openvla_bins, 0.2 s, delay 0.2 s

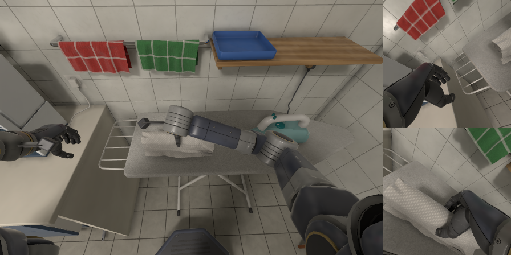R -51 27 618, 0 63 77, -2 -77 63, 47, tips 16 2 124, 21 64 126, 4 63 126, -13 62 122, -28 90 109. L -394 67 506, 0 58 82, 7 82 -57, 37, tips 15 -21 124, 21 -73 125, 4 -73 125, -13 -73 122, -28 -74 109. Base. Camera 1494, 0 -64 -77

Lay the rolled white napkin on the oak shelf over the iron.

128 126 125 128 128 128 85 128 128 128 128 128 128 128 128 128 128 128 128 128 128 128 128 126 125 128 128 128 96 128 128 128 128 128 128 128 128 128 128 128 128 128 128 128 128 128 128
